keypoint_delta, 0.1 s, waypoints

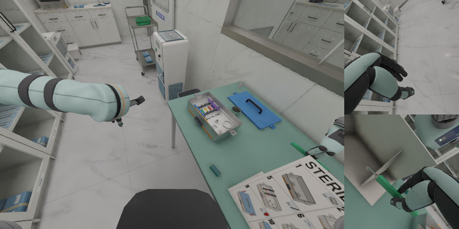R 458 388 131, -7 100 -4, -87 -8 -49, 1, tips 14 29 104, 13 50 106, 6 37 58. L -206 355 247, 0 100 -1, 76 -1 -65, 24, tips 12 -21 105, 18 -57 105, 4 -57 105. Base. Head 0 44. Camera 579, 0 78 62, 100 0 0

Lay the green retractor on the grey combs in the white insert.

R501500497496500501504500505t501505499i500496498m500500500 L501499498503500499496500504t500501499i500501500m500500500 B539523537 E502499
